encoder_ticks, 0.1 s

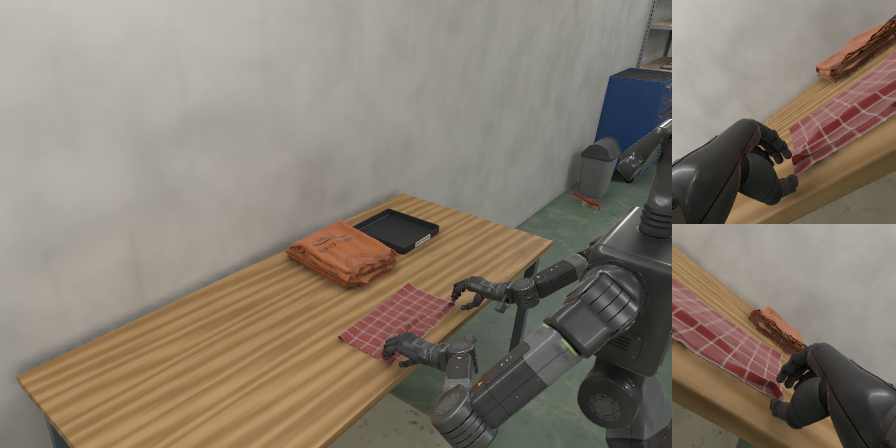R joints 35 48 -79 107 -32 -57 99, 482 -188 38, 53 2 -85, 85 2 53, 22, tips 15 28 124, 21 65 125, 4 65 125, -13 66 122, -28 68 109. L joints 31 44 -75 108 -32 -63 95, 471 168 35, 53 1 -85, -85 -2 -53, 23, tips 15 -28 124, 21 -65 125, 4 -66 125, -13 -66 121, -27 -68 109. Torso joints 365. Base. Camera -156 1150 992, 60 -68 -43, -75 -67 2
2443,2594,1150,3262,1689,1400,3174,22,15,28,124,21,65,125,4,65,125,-13,66,122,-28,68,109,2395,2544,1191,3274,1685,1332,3131,23,15,-28,124,21,-65,125,4,-66,125,-13,-66,121,-27,-68,109,365,0,0,2048

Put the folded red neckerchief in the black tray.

2464,2619,1153,3313,1767,1385,3125,22,15,28,124,21,66,125,4,66,125,-13,66,122,-28,68,109,2415,2566,1196,3324,1760,1310,3085,23,15,-28,124,21,-65,126,4,-67,125,-13,-65,121,-27,-68,109,365,0,0,2048
